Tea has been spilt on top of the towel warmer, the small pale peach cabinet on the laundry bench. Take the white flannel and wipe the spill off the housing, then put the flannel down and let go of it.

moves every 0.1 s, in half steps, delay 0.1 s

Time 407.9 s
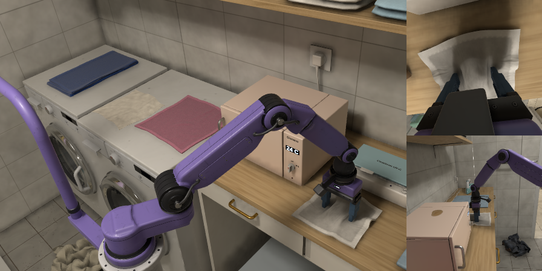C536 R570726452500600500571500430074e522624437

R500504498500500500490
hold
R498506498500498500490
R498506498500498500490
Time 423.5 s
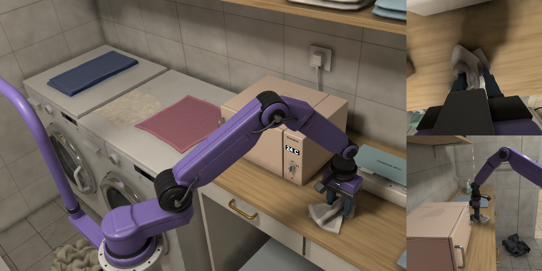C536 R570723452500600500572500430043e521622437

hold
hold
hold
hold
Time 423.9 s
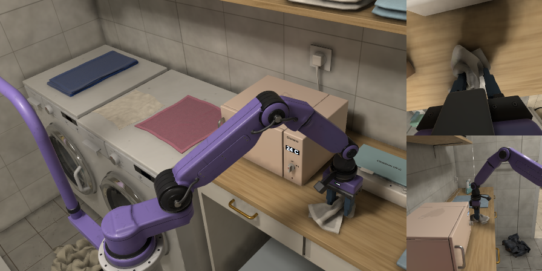C536 R570723452500600500572500430043e521622437

hold
hold
hold
hold
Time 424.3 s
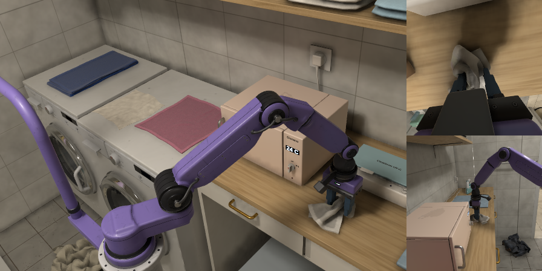C536 R570723452500600500572500430043e521622437

hold
hold
hold
hold
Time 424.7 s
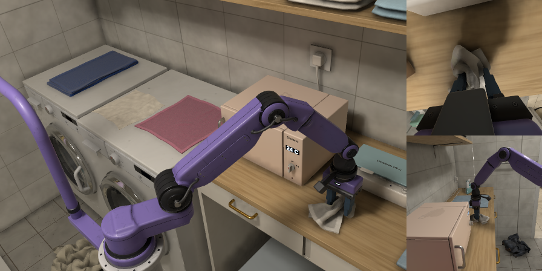C536 R570723452500600500572500430043e521622437

hold
hold
hold
hold
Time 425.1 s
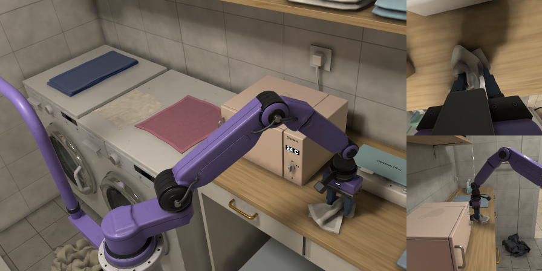C536 R570723452500600500572500430043e521622437

hold
hold
hold
hold
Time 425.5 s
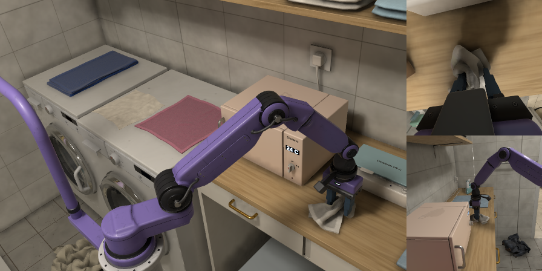C536 R570723452500600500572500430043e521622437

hold
hold
hold
hold
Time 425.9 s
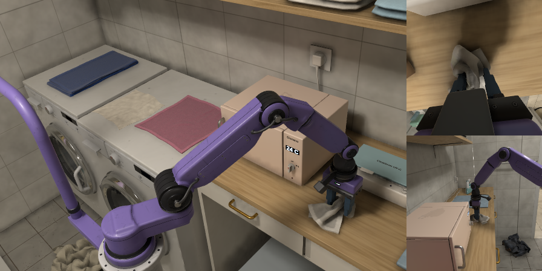C536 R570723452500600500572500430043e521622437

hold
hold
hold
hold
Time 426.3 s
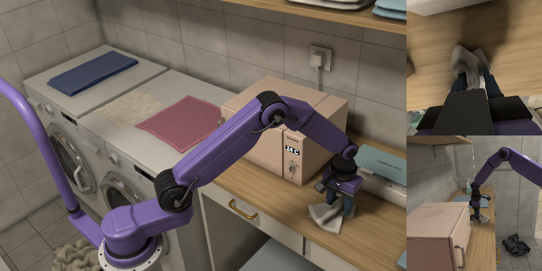C536 R570723452500600500572500430043e521622437

hold
hold
hold
hold
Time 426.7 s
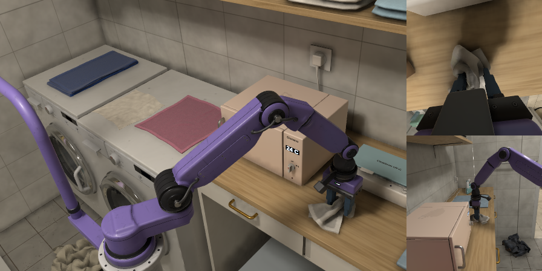C536 R570723452500600500572500430043e521622437

hold
hold
hold
hold
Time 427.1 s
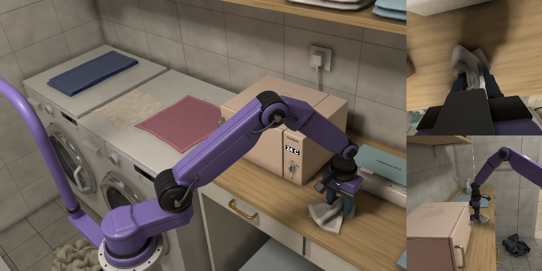C536 R570723452500600500572500430043e521622437

hold
hold
hold
R500496500500500500522
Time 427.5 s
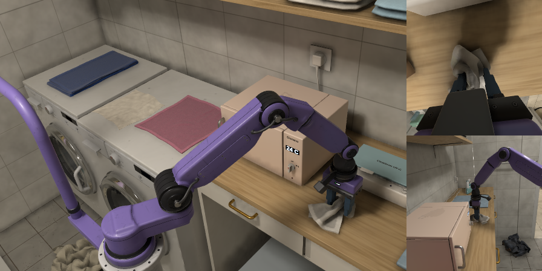C536 R570723452500600500572500430043e521622437

R500474500
R498450500500500500540
R498436498500500500540
R495428495500500500540
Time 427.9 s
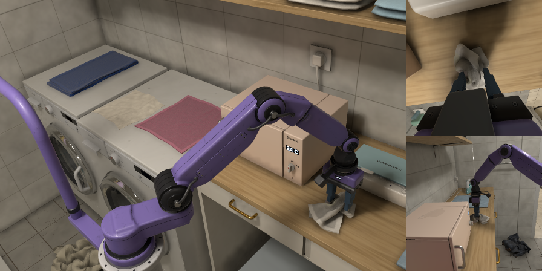C536 R570716452500600500572500430051e519618437

R490420488500500500528
R484414480
R478412478
R475414476
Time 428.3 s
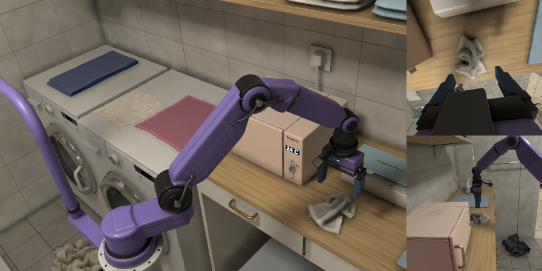C536 R567697449501600500572500430094e511608433

R480428479498500502500
R485448484
R493474493
R498492498
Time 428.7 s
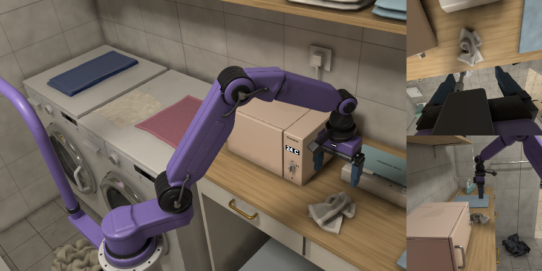C536 R563683445500600500572500430094e503601429

hold
hold
hold
hold
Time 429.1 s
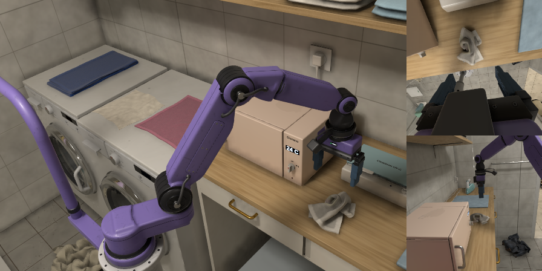C536 R563683445500600500572500430094e502600429

hold
hold
hold
hold
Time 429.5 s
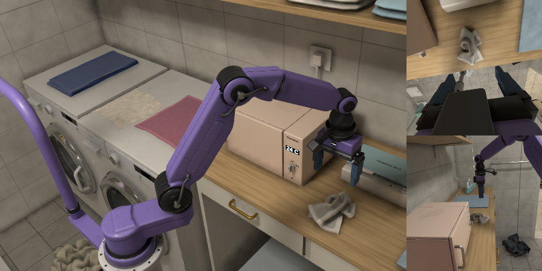C536 R563683445500600500572500430094e502600429

hold
hold
hold
hold
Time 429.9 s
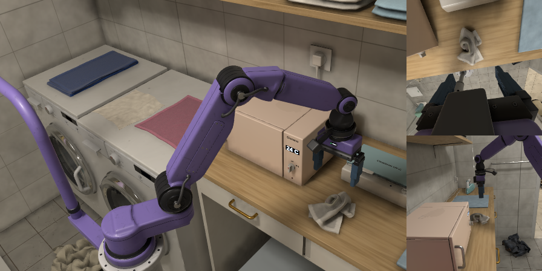C536 R563683445500600500572500430094e502600429

hold
hold
hold
hold
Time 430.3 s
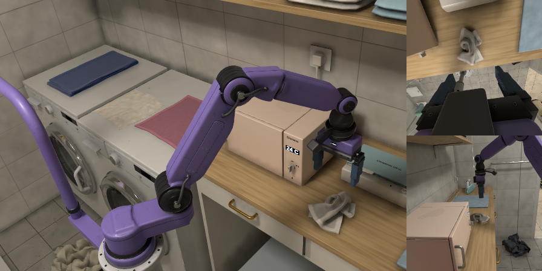C536 R563683445500600500572500430094e502600429

done
